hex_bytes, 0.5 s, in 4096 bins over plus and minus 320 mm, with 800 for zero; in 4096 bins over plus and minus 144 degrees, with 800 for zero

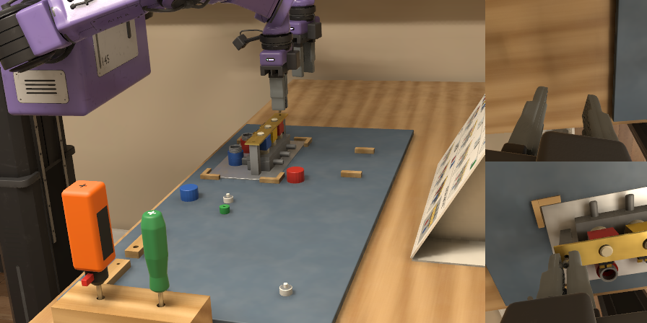R 50 450 1619, 0 100 0, -32 0 -95, 8. L 118 430 1839, 0 100 0, -58 -1 -82, 40. Base. Camera 558, -2 34 94, 100 7 0

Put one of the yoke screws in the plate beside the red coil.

7FF7FE831800800800FFF800800800800800800940800800800
